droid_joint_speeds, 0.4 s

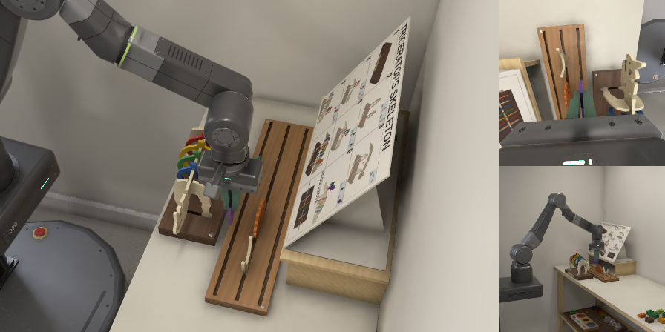R joints -11 45 72 0 62 97, 629 50 141, 0 0 -100, -100 -8 0, 5. Torso joints 419. Camera 880 -601 1072, -20 62 -76, 95 32 0

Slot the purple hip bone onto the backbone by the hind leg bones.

[-0.15, -0.20, 0.01, 0.00, 0.19, -0.49, 1.00, 0.000]
